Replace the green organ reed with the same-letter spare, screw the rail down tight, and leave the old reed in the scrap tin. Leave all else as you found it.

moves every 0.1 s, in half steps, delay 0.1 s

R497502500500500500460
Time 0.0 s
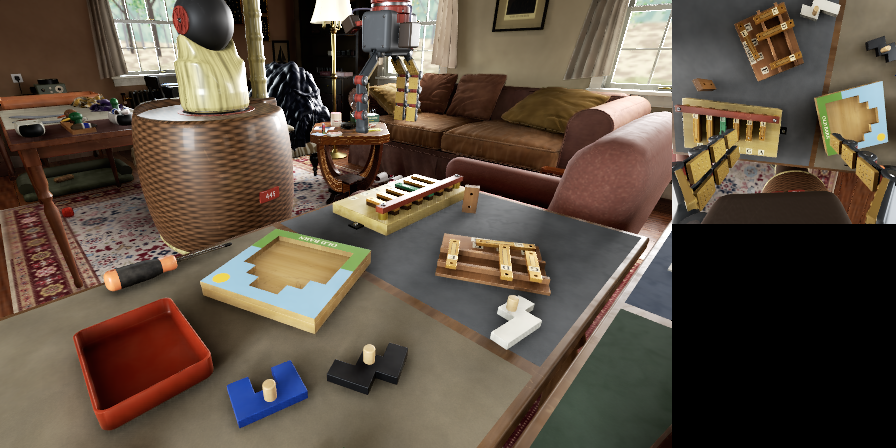C525 R519529418499600500437500423132e460386461

R486504497500496500460
R469508490500490500460
R441516481500478500500
R412526470500468500500
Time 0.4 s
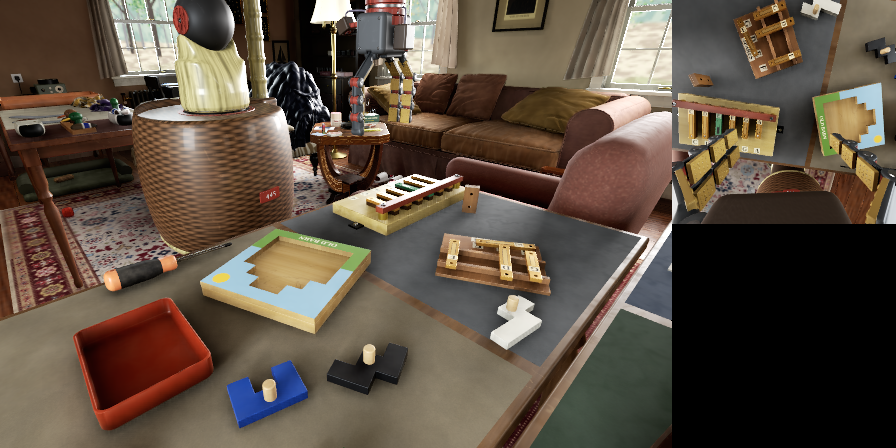C525 R516530417499600500441500420131e459385460

R390532463499460499460
R381532460499456499460
R377534461499454501460
R378534460497454503460
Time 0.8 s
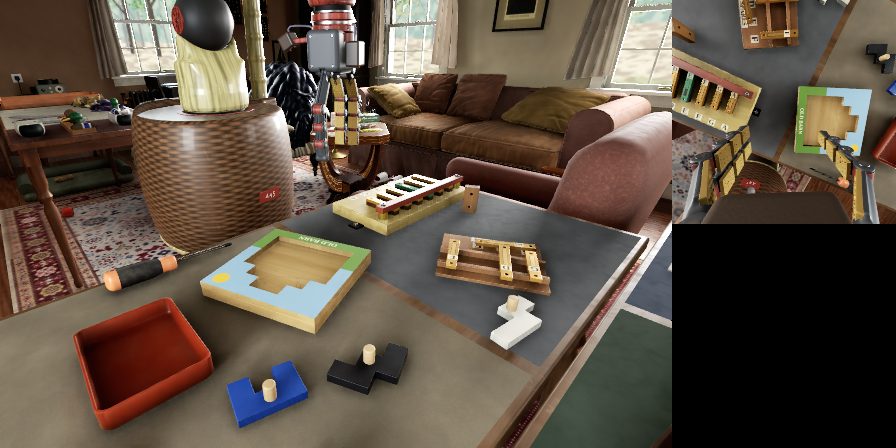C525 R493536409501600501467501406100e451385457

R378536460497454503467
R377536459499454501500
R377534459499454501500
R376534460497454503500
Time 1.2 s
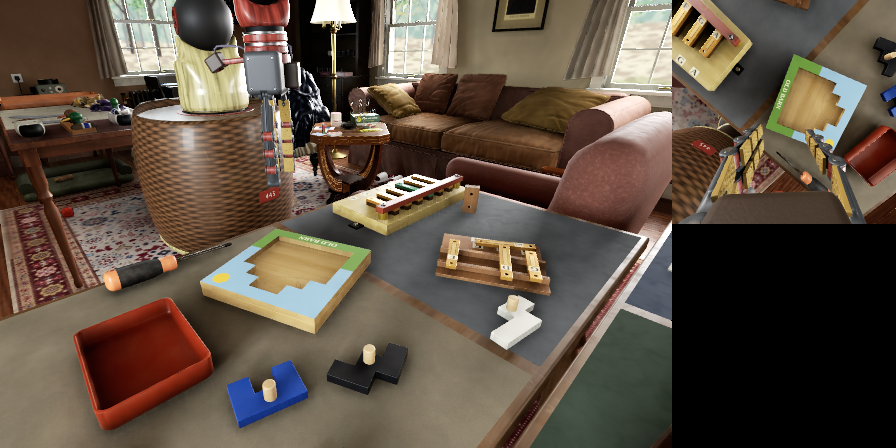C525 R469543401501600501499501400063e443386451

R377534459497454503500
R377536461497454503500
R378536460497454503500
R377534461498452504500
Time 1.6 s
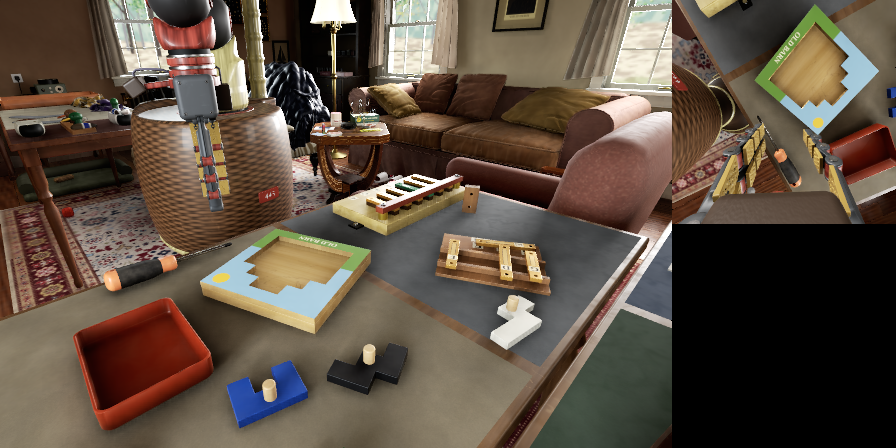C525 R444550392502600501532500405062e434389442

R380534462498454504500
R387532463498456504500
R406526470497464503500
R434518479497474503500
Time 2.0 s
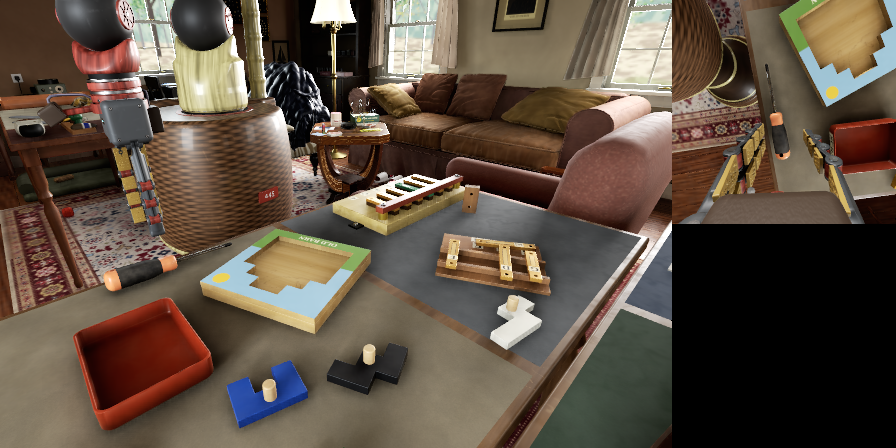C525 R420557384501600501560500420062e423395433

R464510490498486504500
R486504497
R497502500
hold
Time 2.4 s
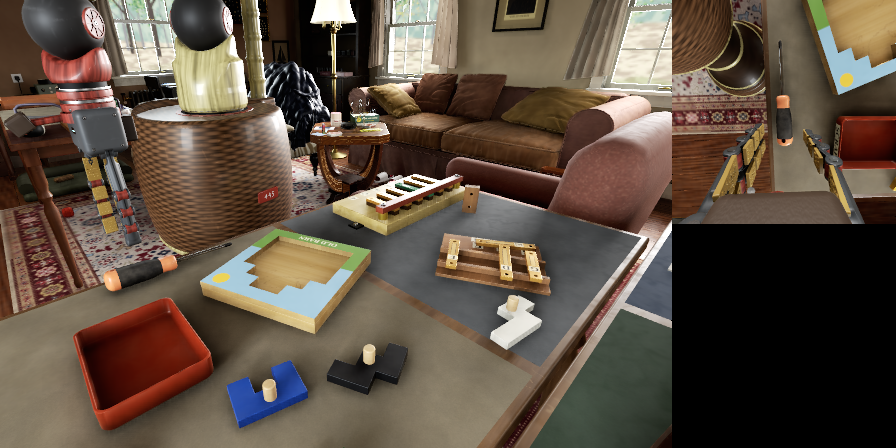C525 R413559382500600500567500426062e418397429

hold
hold
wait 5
R498502504
hold
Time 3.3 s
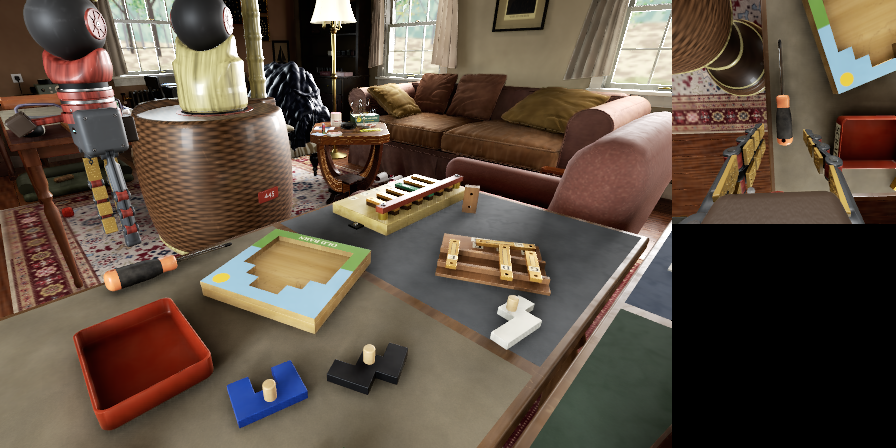C525 R413559382500600500567500426062e418397429

hold
hold
R501512504500498500487
R503526506
R504544507500498500500
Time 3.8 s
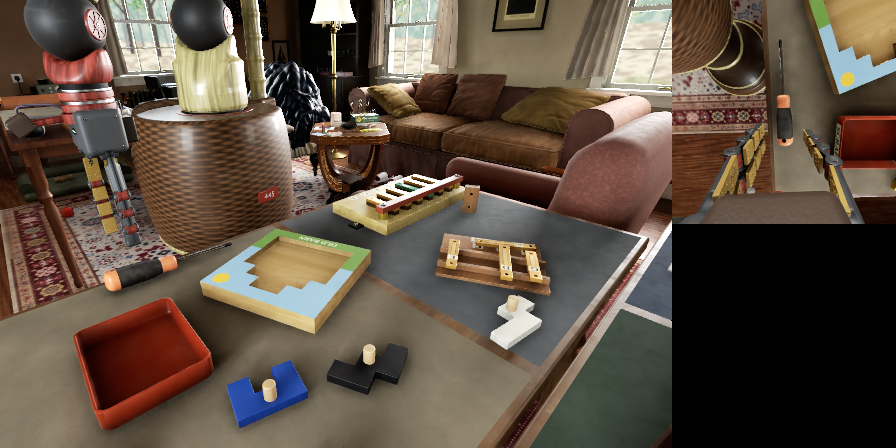C525 R413559382500600500567500426062e418398429

R504556507
R503558506499498499500
R501552504
R498540504
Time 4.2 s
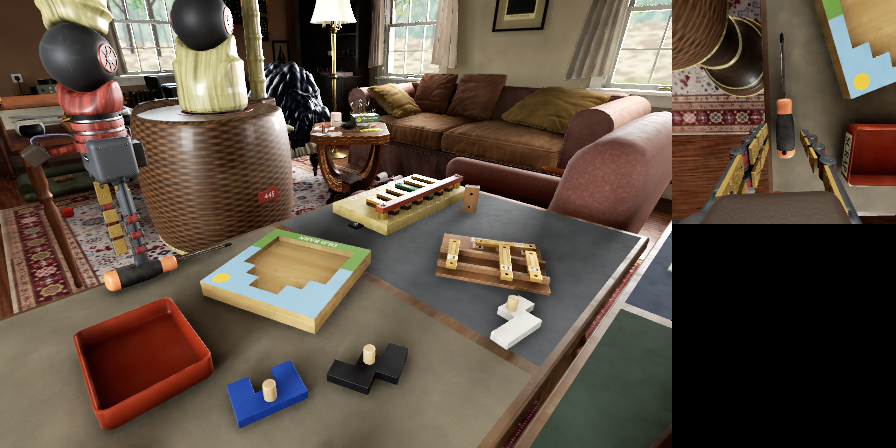C525 R414570383500600500568500427049e418404422

R500526503
R500512503
hold
hold
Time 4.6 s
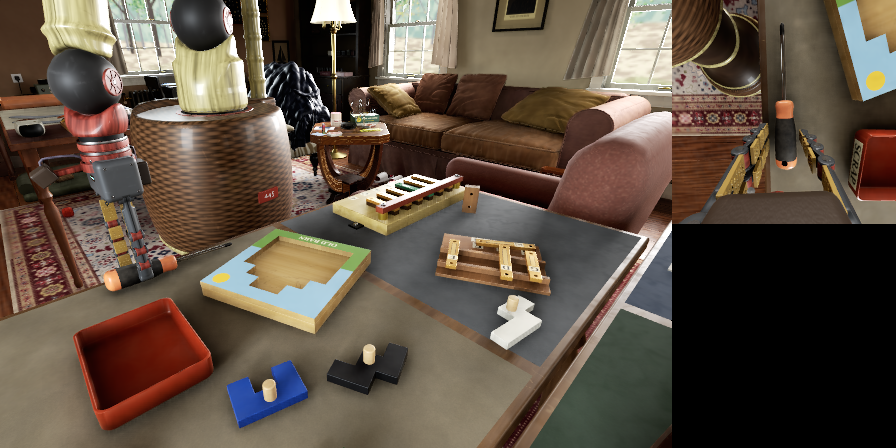C525 R414576383501600500569500427049e417409418

hold
R500504503
R501508501
R501512501
R499512501
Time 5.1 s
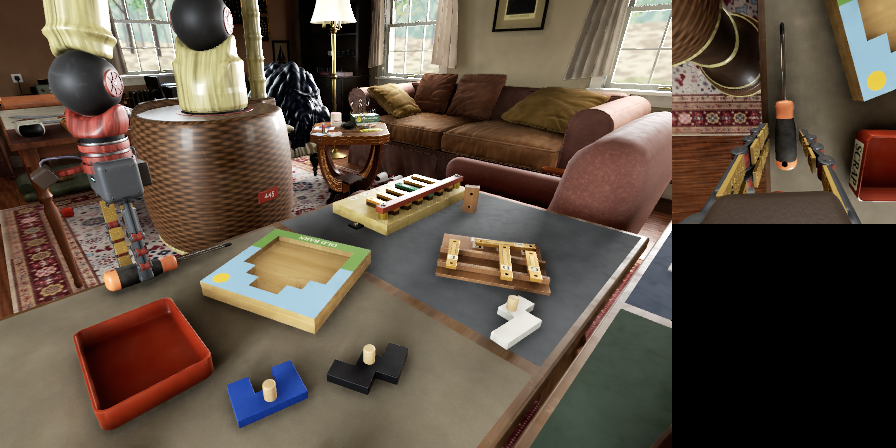C525 R414576383501600500568500427049e417409417

R500514503
R500512503
R500512503
R499512501
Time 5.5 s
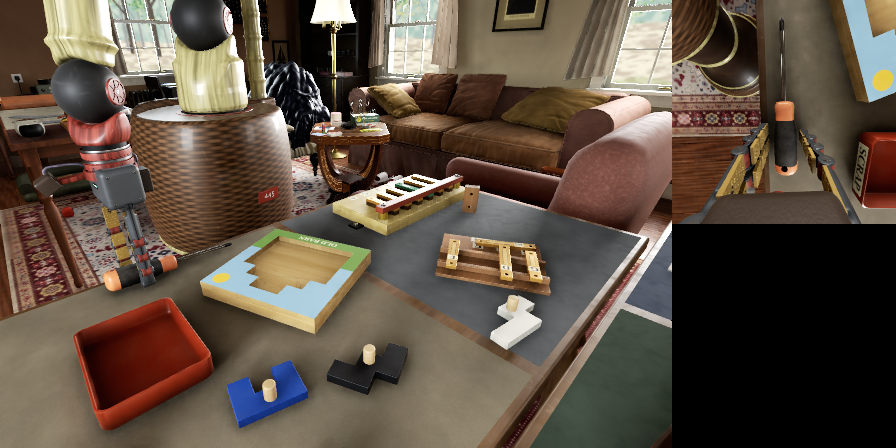C525 R414579383501600500568500427049e417411416

R500500503
hold
R500502500
hold
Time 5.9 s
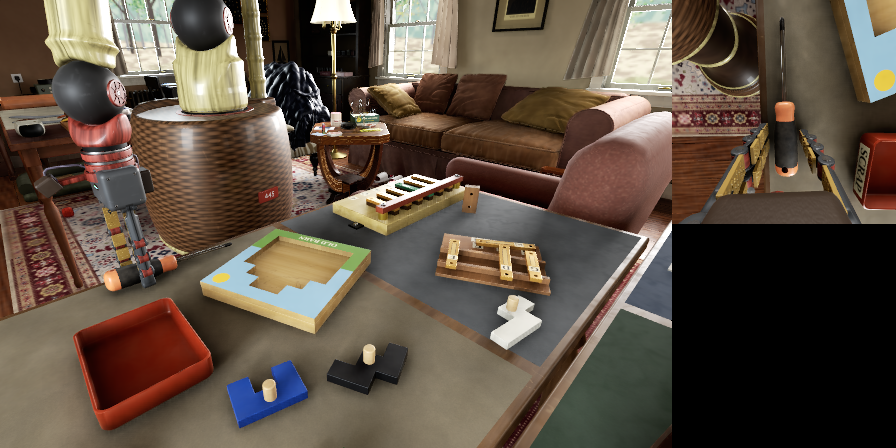C525 R414579383500600500568500427049e417411415

hold
hold
R501498501
R503496503499500501481
hold
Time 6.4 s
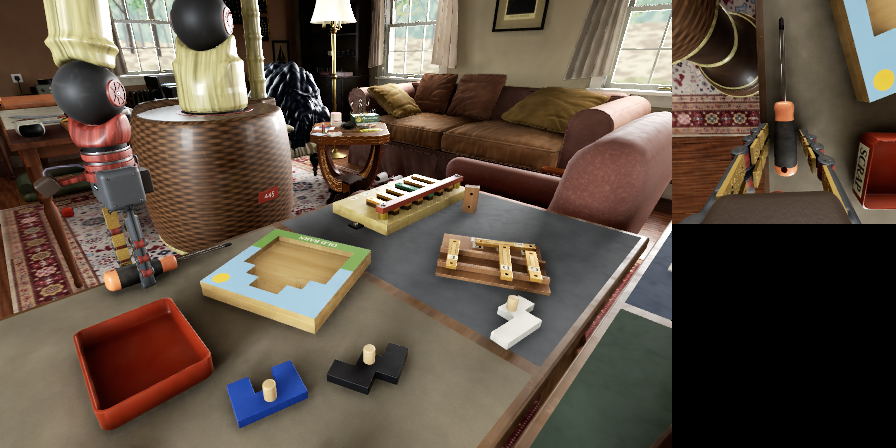C525 R414579383500600500568500427049e417411415

hold
hold
hold
hold
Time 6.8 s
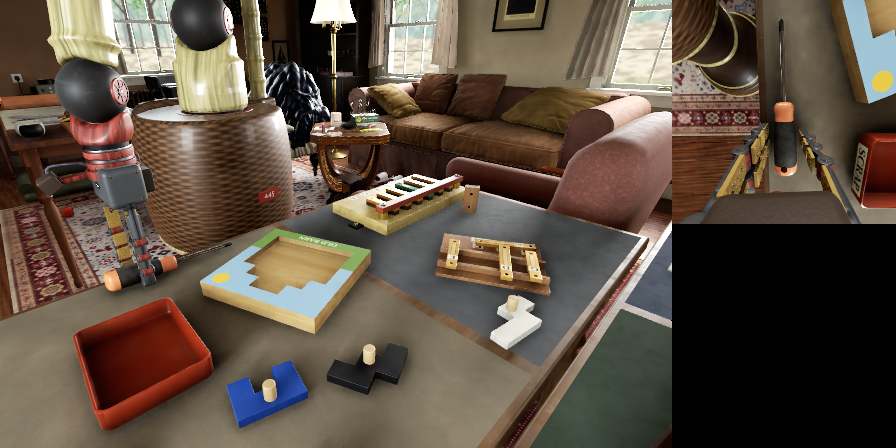C525 R414579383500600500568500427045e417411416

hold
hold
hold
hold
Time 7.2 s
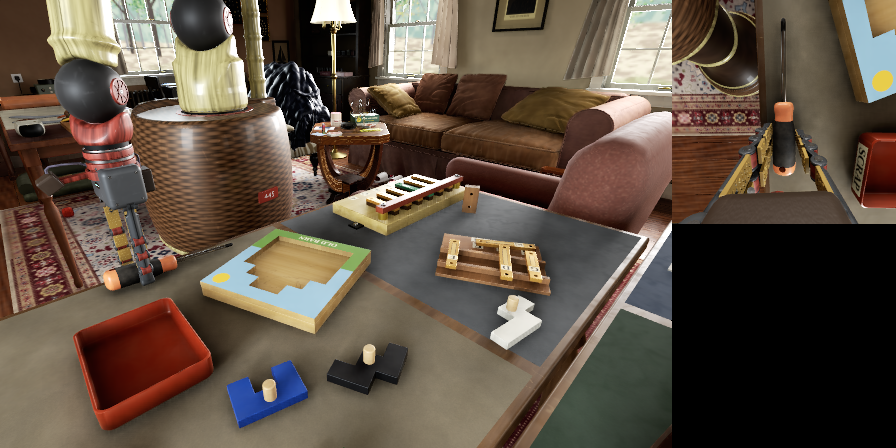C525 R414579383500600500568500427036e417411416

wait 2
R500486503
R501470504
R512450510497500503500
R529440522493500507500
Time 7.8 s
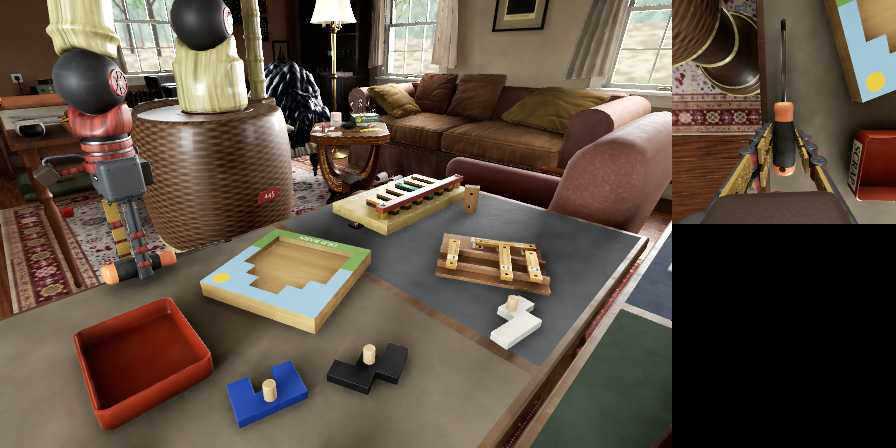C525 R415575383499600499568500427036e418408418

R546444531490500512500
R557456537488502514500
R562466541487502515500
R565468543485502516500e550486592
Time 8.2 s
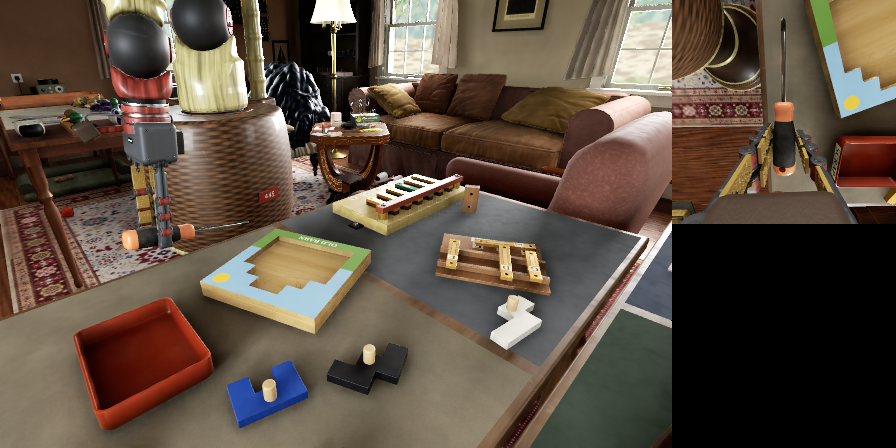C525 R424564390490599491568500427036e427400433

R569468545484502518500
R573468547482502519500
R577466548482502519500e535496582
R579468552482502519500
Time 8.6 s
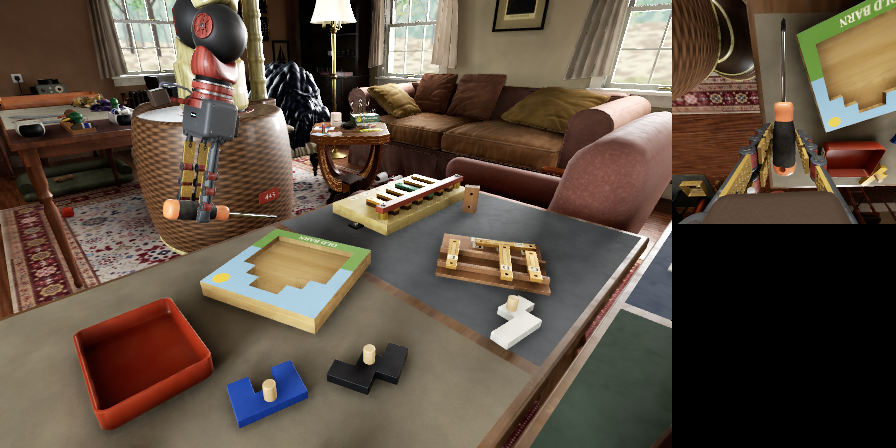C525 R439557398475594478567501426036e436399456

R577468551482502519500
R577468551482502519500
R579466552482502519500
R583466554482502522500
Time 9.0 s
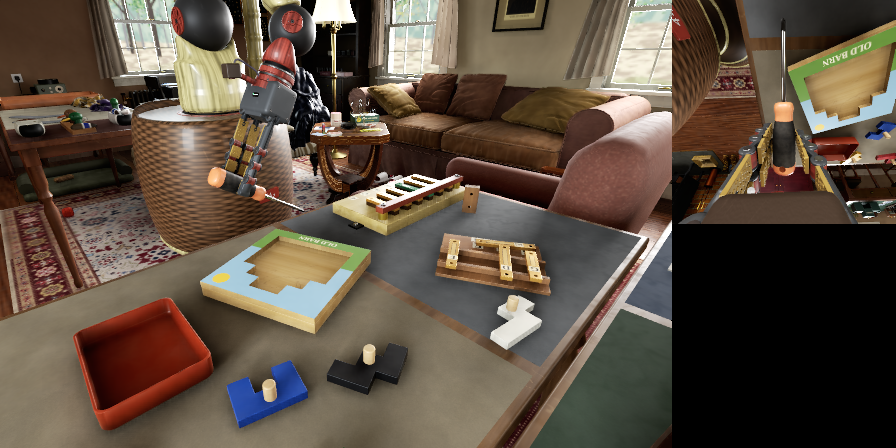C525 R455549409461585465567500426036e443400467

R584468556482502522500
R580478554484502521500
R570494549487502518500
R551520537491502511500
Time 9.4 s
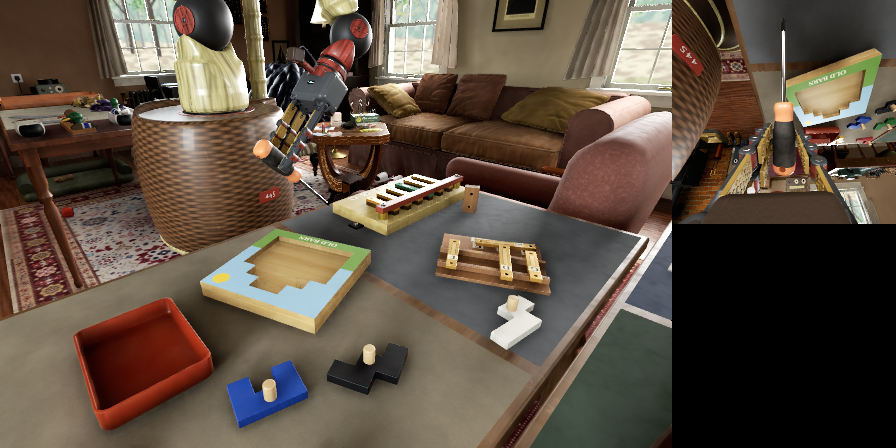C525 R473543420449572453567500426036e457403472

R533540527
R518542519
R515532516504502496500
R514514515509500492500
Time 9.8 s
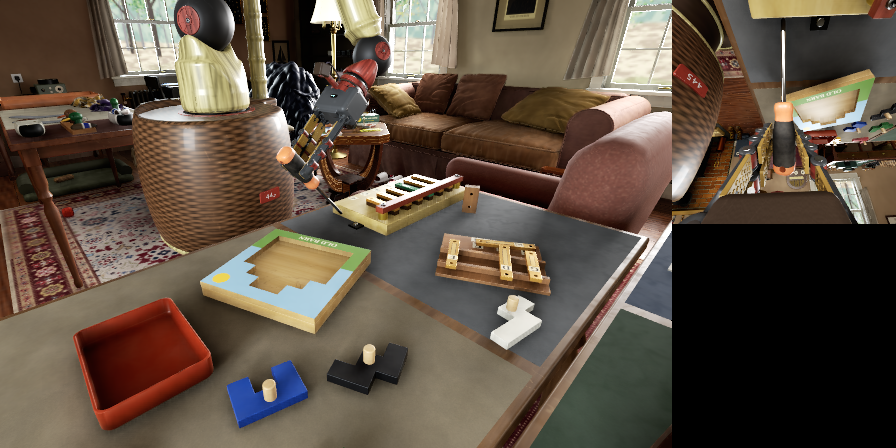C525 R480549425446569451566500425036e469410473

R516498515512500486500
R522486521519500479500
R529482528526500473500
R534482534532498467500e425450507
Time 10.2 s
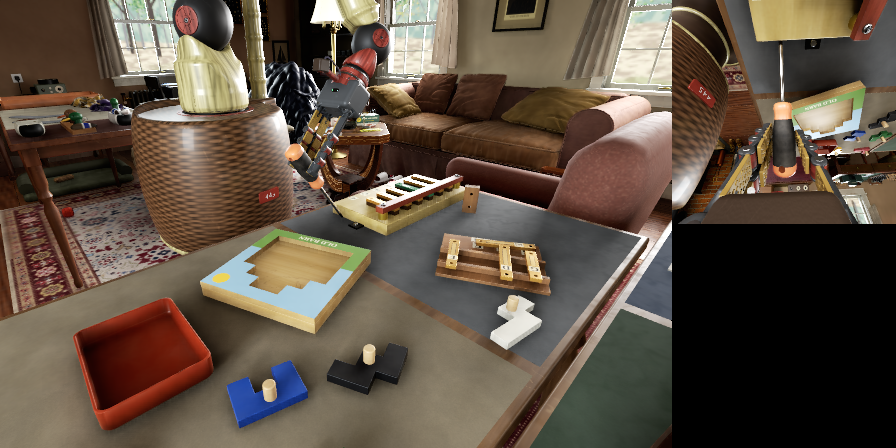C525 R484547428453578458566499425036e465406473

R540482540537498463500e418456511
R544486541537498460500
R545492543537498460500
R542498540535500462500
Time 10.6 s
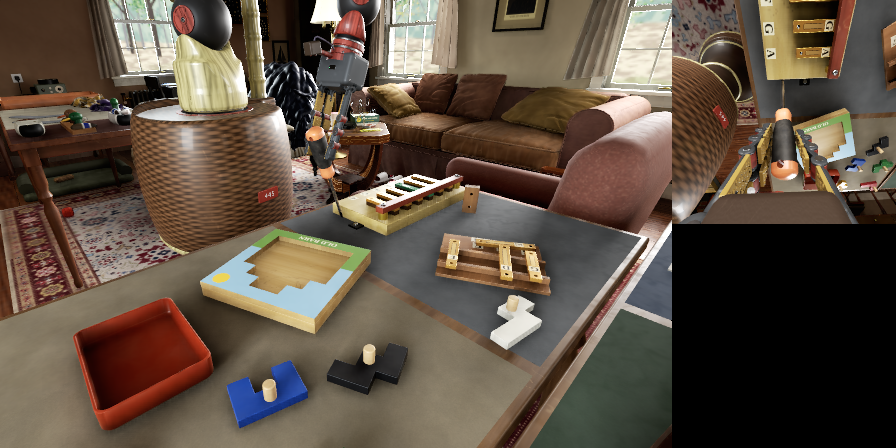C525 R492542436476595478566499425036e449397476

R537504537534500466500
R526508528526500473500
R513512520518500481490
R502512511
